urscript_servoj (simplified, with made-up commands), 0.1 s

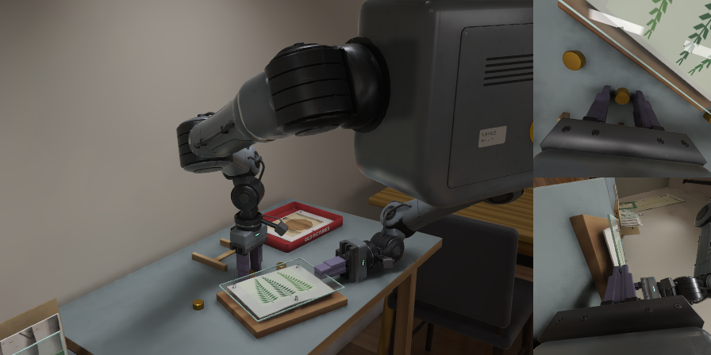R joints 29 23 -57 52 -61 48 81, 401 -16 47, -8 100 -4, -1 4 100, 2. L joints 66 11 -95 52 -67 -13 158, 541 106 14, 0 0 -100, -47 88 0, 42. Torso joints 642. Base. Camera -593 636 682, 84 -43 -32, -46 -89 -1
right: servoj([0.5048, 0.3931, -0.9867, 0.9034, -1.0574, 0.8412, 1.4112])
right: rq_move(249)
left: servoj([1.1465, 0.1931, -1.6635, 0.9135, -1.1781, -0.2236, 2.7561])
left: rq_move(142)
set_torso([0.642])
set_base([0.000, 0.000, 0.0000])

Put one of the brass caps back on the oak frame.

right: servoj([0.5039, 0.3945, -0.9843, 0.9070, -1.0585, 0.8345, 1.4153])
right: rq_move(254)
left: rq_move(250)
